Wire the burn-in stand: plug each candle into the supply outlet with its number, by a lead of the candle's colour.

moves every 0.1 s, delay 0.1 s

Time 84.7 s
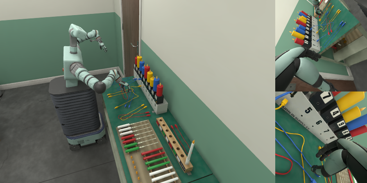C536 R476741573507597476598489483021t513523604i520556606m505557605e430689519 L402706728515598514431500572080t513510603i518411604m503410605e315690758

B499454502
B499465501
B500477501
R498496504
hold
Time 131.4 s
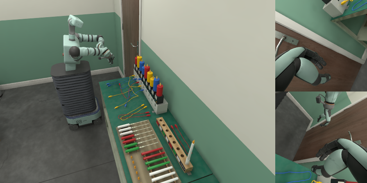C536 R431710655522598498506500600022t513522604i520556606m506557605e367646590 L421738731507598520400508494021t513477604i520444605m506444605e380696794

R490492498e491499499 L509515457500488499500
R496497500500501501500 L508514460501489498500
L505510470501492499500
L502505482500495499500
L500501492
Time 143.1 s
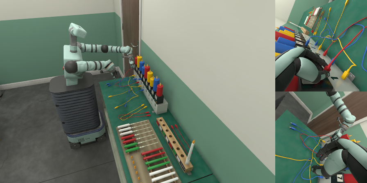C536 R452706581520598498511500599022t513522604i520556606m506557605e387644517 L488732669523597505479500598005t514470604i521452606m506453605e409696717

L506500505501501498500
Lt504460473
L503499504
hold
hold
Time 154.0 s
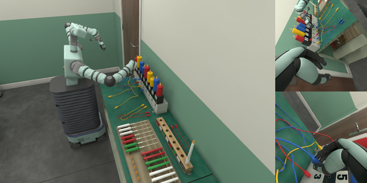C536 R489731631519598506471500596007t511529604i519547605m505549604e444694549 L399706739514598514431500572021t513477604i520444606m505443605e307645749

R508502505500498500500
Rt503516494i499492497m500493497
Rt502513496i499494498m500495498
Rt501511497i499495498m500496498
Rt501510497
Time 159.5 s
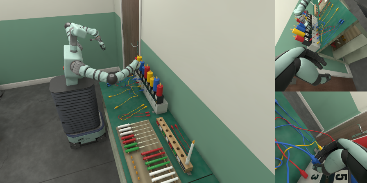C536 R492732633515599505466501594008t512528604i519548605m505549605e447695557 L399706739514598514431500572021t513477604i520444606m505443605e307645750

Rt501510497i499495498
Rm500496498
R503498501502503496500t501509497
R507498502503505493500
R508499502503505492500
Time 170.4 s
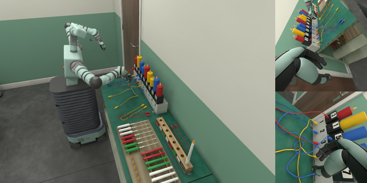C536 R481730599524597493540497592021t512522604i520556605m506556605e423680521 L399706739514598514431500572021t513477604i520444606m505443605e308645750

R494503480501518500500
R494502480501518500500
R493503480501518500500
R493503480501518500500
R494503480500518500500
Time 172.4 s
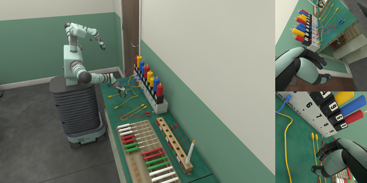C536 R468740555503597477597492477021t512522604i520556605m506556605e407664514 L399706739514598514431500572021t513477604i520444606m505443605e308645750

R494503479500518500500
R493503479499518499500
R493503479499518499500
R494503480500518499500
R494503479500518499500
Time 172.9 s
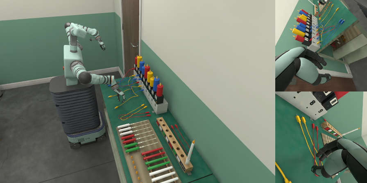C536 R465743543496597478584491446021t512522604i520556605m506556605e407664514 L399706739514598514431500572021t513477604i520444606m505443605e308645750

R494503479500518500500
R494503479499518500500
R493503480499518499500
R493503480500518499500
R494503481500516499500
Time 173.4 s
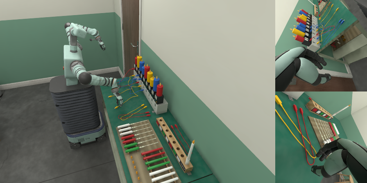C536 R461745532490597480560490421021t512522604i520556605m506556605e407665514 L399706739514598514431500572021t513477604i520444606m505443605e308645750

R495502486499512500500
R497500491499508500500
R499499495
R499499498500501500500
hold
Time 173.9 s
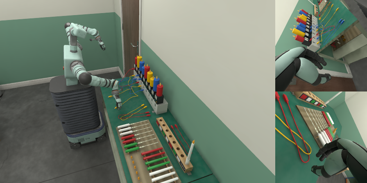C536 R460747526487597481546489412021t512522604i520556605m506556605e407666514 L399706738514598514431500572021t513477604i520444606m505443605e308645750

hold
hold
hold
R499499501
hold
R499498501
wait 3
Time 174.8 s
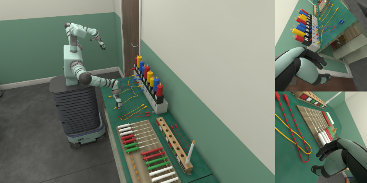C536 R460746527487597482546489412021t512522604i520556605m506556605e407666514 L399706738514598514431500572021t513477604i520444606m505443605e308645750

B500503500
B500512500
R499498501 B500524500
B500536499
B499546499
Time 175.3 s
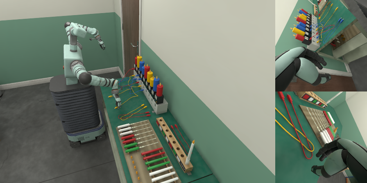C536 R458747532487597482546490412021t512522604i520556605m506556605e406666519 L397706744514598514431499572021t513477604i520444606m505443605e306645755

B499555500
B499560500
B500563499
B500563499
B499560500
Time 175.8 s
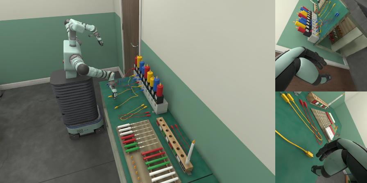C536 R447746563487597482545489412021t512522604i520556605m506556605e395666547 L386706775514598514431500572021t513477604i520444606m505443605e296645783

B499554500
B500547500
B500537500
B500526500
B500513499
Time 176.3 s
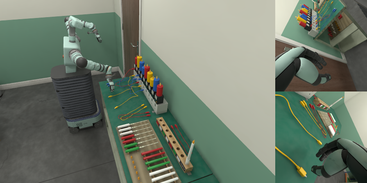C536 R438746588487597481545489412021t512522604i520556605m506556605e386666573 L377707800514598513431500572021t513477604i520444606m505443605e287645810

hold
hold
hold
hold
hold
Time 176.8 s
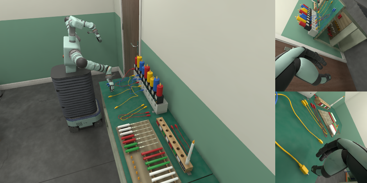C536 R438747588487597482545490411021t512522604i520556605m506556605e385666576 L378706800514598514431500572021t513477604i520444606m505443605e286645813

hold
hold
hold
hold
R499500499
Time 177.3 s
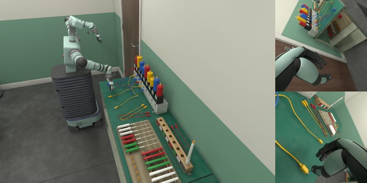C536 R437747589487597482545489412021t512522604i520556605m506556605e385666576 L377706801514598514431500572021t513477604i520444606m505443605e286645813

R498505499
R496513498501501500500
R495521495501502500500
R495527493501502500500
R495526495
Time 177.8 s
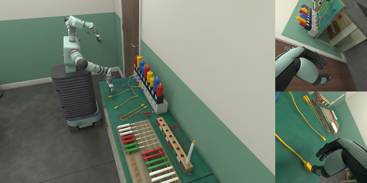C536 R436754587486598483544490411021t512522604i520556605m506556605e385669576 L377706801514598514431500572021t513477604i520444606m505443605e286645813

R496520496
R497512498500500500500
R498506499
hold
hold
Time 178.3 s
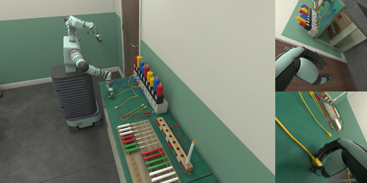C536 R435762586486598484543491410021t512523604i520556605m506556605e387675575 L377706801514598514431500572021t513477604i520444606m505443605e286645813

Rt500503500i500496500m500496500
hold
Ri500496500m500495500
Rt501503500i500496500m500496500
Rt501504500i500496500
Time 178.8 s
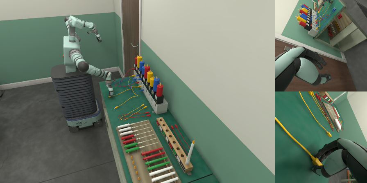C536 R435762586486598484543491410016t512524604i520552605m506551605e387675575 L377706801514598514431500572021t513477604i520444606m505443605e286645813

hold
hold
Rt501504500
Rt500504500
Rt501500500
Rt501509497i499496498m499495498
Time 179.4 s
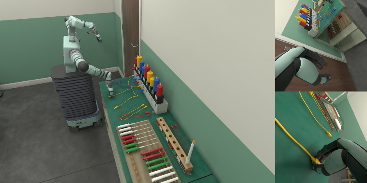C536 R435762586486598484543491410011t512526604i520549605m506549605e387675575 L377706801514598514431500572021t513477604i520444606m505443605e286645813

Rt502517494i498491497m499491496
Rt503523491i498489496m499489495
R499501498
R499499498t503522491
R499495498i498490496m499490495
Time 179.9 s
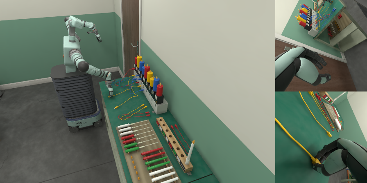C536 R435762586486598484543491410007t512528604i520547605m505548605e387675575 L377706801514598514431500572021t513477604i520444606m505443605e286645813

R500486500t503519493i498491497m499491496
R501476501500498500500t502514496i499493498m500493497
R502473504500494500500
R506476508500489500500t501512496i499494497m500494497
R509482511501485501500t501511497i499495498m499495498
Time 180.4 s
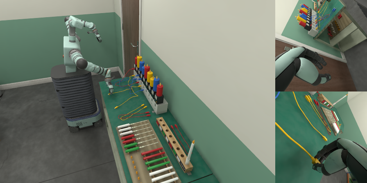C536 R437752588487598482551491415007t512528604i520547605m506548605e384667576 L377706801514598514431500572021t513477604i520444606m505443605e286645813

R511489511501483501500t501508497i499497498m499496498
R512493511501482501500
R512494512501482501500t501509497i499496499
R512495512501482500500t501513496i499494498m500494497
R511495512501482500500t502515495i499493498m500493497
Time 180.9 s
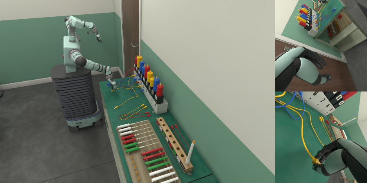C536 R444748594492598480577494436008t512527604i520548605m505548605e383664576 L377706801514598514431500572021t513477604i520444606m505443605e286645813

R511495512501482501500t502516495
R512495512501481501500i498492498m499492497
R512495512501481500500i498492497
R511495512501482500500
R511495512501482501500t501512496i499494497m500494497
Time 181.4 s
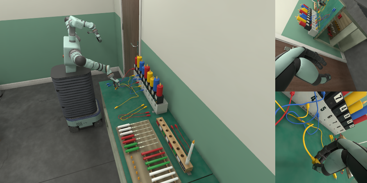C536 R451746601497598479594496467007t512528604i519547605m505547605e383662577 L377706801514598514431500572021t513477604i520444606m505443605e286645813

R512495512501482501500t501511496i499495498m500495497
R512495512501482501500t501509497i499496499m500496498
R512495511500482501500
R511495511500482501500t501511497i499495498m500495498
R511495512500482501500
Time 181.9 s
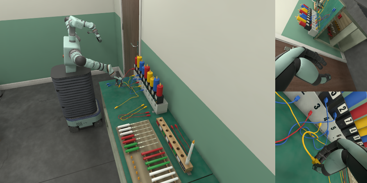C536 R457745607501598480600498498008t512527604i519548605m505548605e383662577 L377706801514598514431500572021t513477604i520444606m505443605e286645813

R512495512500481501500
R512494511500481501500
R510494512501482500500
R509494513500482500500
R507493514500482500500
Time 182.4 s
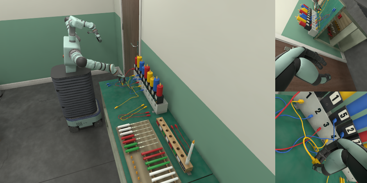C536 R464742614507598481595500532008t512527604i519547605m506548605e385665577 L377706801514598514431500572021t513477604i520444606m505443605e286645813

R506492514500482500500
R505491514500482500500
R505491515500482500500
R505491515500481500500
R505491515500481500500
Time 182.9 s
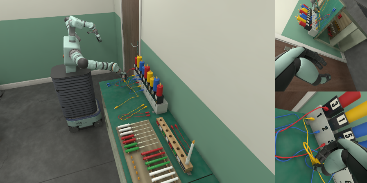C536 R468739622512598484578500562008t512527604i519547605m506548605e387668577 L377706801514598514431500572021t513477604i520444606m505443605e286645813

R505491515500482500500
R505492514500482500500
R506491515500482499500t500510497
R505491515500482499500t500511496m499494497
R505491515500482500500t500510497
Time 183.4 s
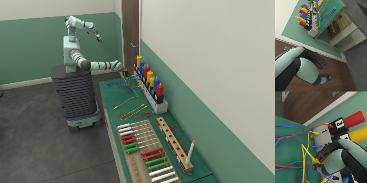C536 R472735630517598489552500585008t512527604i519547605m506548605e392675578 L377706801514598514431500572021t513477604i520444606m505443605e286645813

R505492515500482500500t501511497e516514509
R505491515501481500500t501514496i499494498m499493497
R505491515500482500500t502517494i499493497m499492496
R505491514500482500500t502518493i499492497m499491496
R505491515500482500500t502517494m500492496
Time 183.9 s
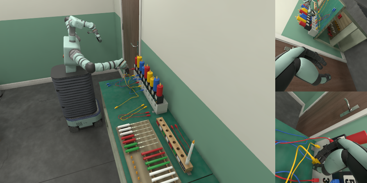C536 R475731639519598496520500598007t512528604i519547605m505548605e400682583 L377706801514598514431500572021t513477604i520444606m505443605e286645813

R506491515500482499500t501516494i499493497
R506491514500483499500
R505491514500483500500t501514495i499493498
R505491515500482500500t501513495i499494498m499493496
R507492514500484500500
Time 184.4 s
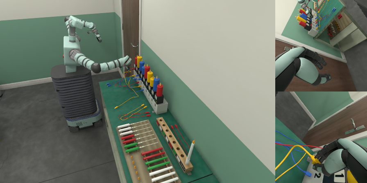C536 R479726647520598503485500599007t512528604i520547605m506548605e410688592 L377706801514598514431500572021t513477604i520444606m505443605e286645813

R511495513499487500500t501513496i499495498m499493497
R511497510499492500500
R509499507500497500500t502517494i498493497m499492496
R506500503500499499500t502514496i499494498m499493497
Rt501510497i499496499m500494497
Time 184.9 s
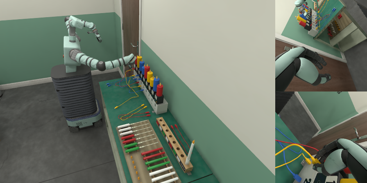C536 R485725653518598506468500595007t512528604i520547605m505548605e419690604 L377706801514598514431500572021t513477604i520444606m505443605e286645813

hold
hold
R499498500t501509497m499495497
R502504498500500501500t501508498i499496499m499495498
R508515495500501502500
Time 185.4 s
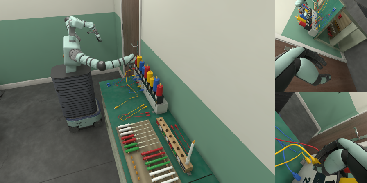C536 R485726653519598506468500595008t512527604i520547605m505548605e419690605 L377706801514598514431500572021t513477604i520444606m505443605e286645813

R512517495t501509497i499496498
R512510499t501510497
R509503501499500500500
R505500502
R503498502t502515495i499493498m500493496
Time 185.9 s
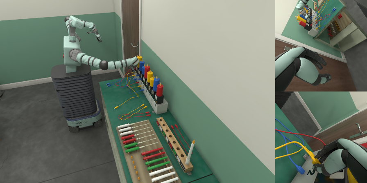C536 R491732652516598506469500595008t512527604i519548605m505548605e423692613 L377706801514598514431500572021t513477604i520444606m505443605e286645813

R502498501t502516495m500492496
R503498500500499500500t502516494i499492497
R504499500500497500500m499492496
R503499500500496500500t501517494m498491496
Rt501519493i498491496m498490495
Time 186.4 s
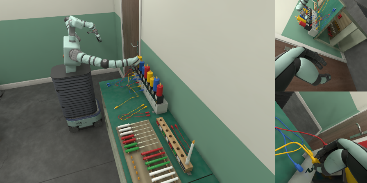C536 R493732652516598506466500594007t513528604i520547605m506548605e425691619 L377706801514598514431500572021t513477604i520444606m505443605e286645813

Rt501521491i497489495m499488494
Rt501522491m499488494
hold
R497499499t500519492i498490496m498489494
R491499497t499517493m500490495
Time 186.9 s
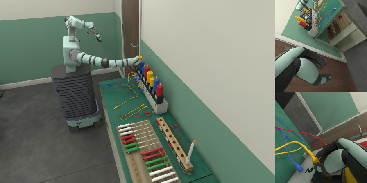C536 R493732652516599506465500594007t513529604i519548605m504548605e426691621 L377706801514598514431500572021t513477604i520444606m505443605e286645813

R486499495t500516495i499491497m500491496
R483498494t499510497i500494498m500494497
R485498495t500510497i500495498
Rt500509497i500496499m500495498
R497498500500500500500t500508497i499498499
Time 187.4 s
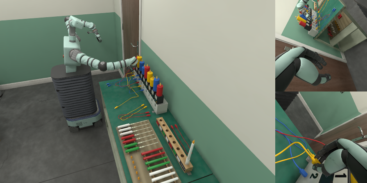C536 R487732650516598506465500594008t512527604i520547605m506548605e421693609 L377706801514598514431500572021t513477604i520444606m505443605e286645812

Rt500508498
Ri499497499
R503499501501502498500t500511497i499495499m499494497
R509499504503505494500t500513496m499493497
R510498506503505493500t500512496
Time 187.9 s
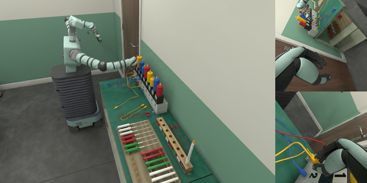C536 R488732651519598507467500595008t512527604i520547605m505548605e421693609 L377706801514598514431500572021t513477604i520444606m505443605e286645813

R507498504t500510497i499496498m500494497
R505498502t501515495i499494497m500492496
R503498502t501516494i499493497m500491496
R503499501500499499500t501517494
R503499500500497499500
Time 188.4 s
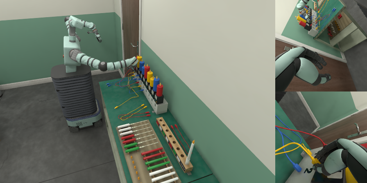C536 R492732653524597508470500595007t512528604i520547605m506548605e421694610 L377706801514598514431500572021t513477604i520444606m505443605e286645813

R502498500500496500500t501518493i498492497m498490495
Rt501520493i498491497m498489495
Rt501522491i497490496m498488494
R501499501t502523490i497489495m499487493
hold
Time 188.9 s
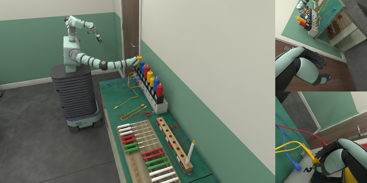C536 R493732652523597509466500594007t513529604i520547605m504548605e423693613 L377706801514598514431500572021t513477604i520444606m505443605e286645813

Ri498488495
Rt500522491
hold
R502499500500499499500t501530485i497483492m501484490
R504499499500497499500t504538476i496478489m500479487
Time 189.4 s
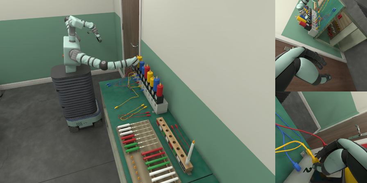C536 R493732653523597509466500594006t513529604i520548605m503547605e423693614 L377706801514598514431500572021t513477604i520444606m505443605e286645813

R506499499500495500500t504539475i495478488m500479486
R506499501500494500500t504539475m498478486
R506499502500496500500i495478488
R507500502500498499500
R507501502t505539474m497478486
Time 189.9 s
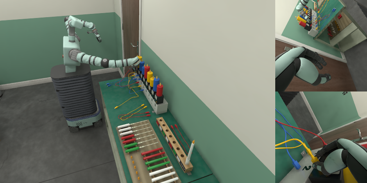C536 R495732652523597510459500591005t515530604i521547605m506548605e426691621 L377706801515598514431500572021t513477604i520444606m505443605e286645813

R506500502500499499500
hold
R503500500
hold
hold
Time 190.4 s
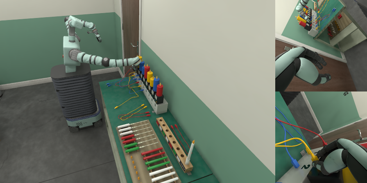C536 R496732653523597511457500590005t517531603i520549606m506548605e427690625 L377706801515598514431500572021t513477604i520444606m505443605e286645813

R500499499
R498499499
R498499499
hold
hold
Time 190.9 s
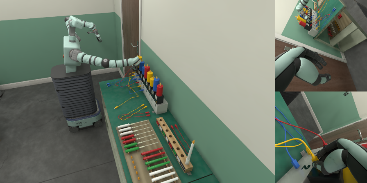C536 R495732653523597511457500590005t516531603i520549606m506548605e426691621 L377706801514598514431500572021t513477604i520444606m505443605e286645813

Rt502531483i497481492m498483491 L498500502500497500500
R498499499t500511496i499493498m499494497 L497502504500494500500
Rt500499500i501500500m500501500 L496504507500489499500e495500497
R499498499 L495505510500485499500e494499496
R498496499i501501500 L495506512500483499500e495496494
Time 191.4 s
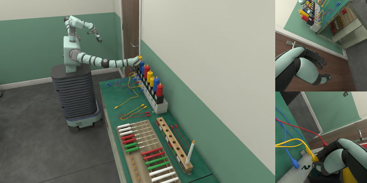C536 R495732653524597511457500590009t516529604i519550606m506549606e426692621 L376708804513598515422501563021t513477604i520444606m505443605e284644811

R496492498t500500499i501501499m500501499 L495507511500483499500e497494493
R490485496501501500500t500496499i500504499m500505499 L494507512500482499500e500491492
R484479494501502500500t498493500i500507499m500508499 L494506512500482500500e503486491
R474478493500504501500t497494501i500505500m500506500 L493506512500482500500e508482489
R465479493500507501500t497497501i500502500 L494507513500482499500
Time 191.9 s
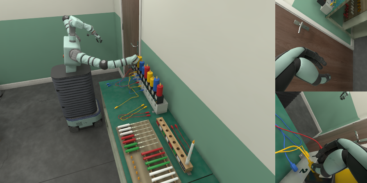C536 R491725651524597510460500591019t516524603i520556605m506555605e423691613 L374713811508598518406502534021t513477604i520444606m505443605e283640806

R458482494500509501500 L494507513500482499500
R455484495500511502500 L494507513501483499500
R458486495501510502500m500499500 L495506512501485499500e525478485
R463488496501509502500e471479472 L495506509500486500500e515491495
R463488496501509502500 L495505509499486500500e500504506
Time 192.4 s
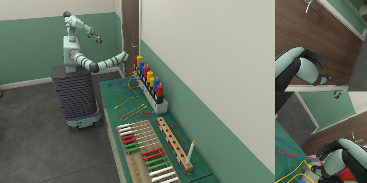C536 R469717648524597505477501597022t513522604i520556605m506556605e406685589 L371717818503598521400503503021t513477604i520444606m505443605e292627798

R458486495500511502500 L495505513500484499500e486519517
R454485495500512502500 L495506514501482498500e483525522
R453484496501511502500 L494507514501482499500e490521519
R454485496501511502500 L495507514501482499500
R457487495500511502500e453439511 L496507513501482499500
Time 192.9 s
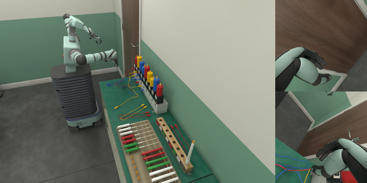C536 R443709645522598500500500600021t513522604i520556605m506556605e379653579 L369722825498598521405504468021t513477604i520444606m505443605e288636806

R463488495500510502500e459463508 L496507513501482499500
R474490496501507502500e471483502 L495507513501482500500
R484494496501504501500e483494499 L495507512501482500500
R493497497500502501500 L495507512501482499500
R498498499 L495507512501482499500
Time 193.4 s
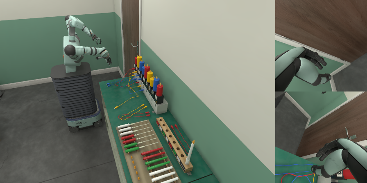C536 R431706644520598498511500599021t513522604i520556605m506556605e365642581 L366726832492598520420506441021t513477604i520444606m505443605e290641811

L495507513501482500500
L495507513501482500500
L494507512501482500500
L494507513501482500500
L495507513501483500500
